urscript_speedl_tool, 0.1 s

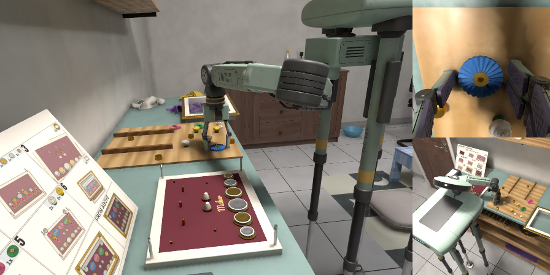R 20 356 884, 0 100 0, -100 0 -9, 64. Base. Camera 383, -2 35 94, 100 5 0

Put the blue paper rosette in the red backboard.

speedl(in_tool([0.001, -0.001, 0.004, 0.00, 0.00, 0.00]), a=5)
rq_move(156)
set_base([0.000, 0.000, 0.00])
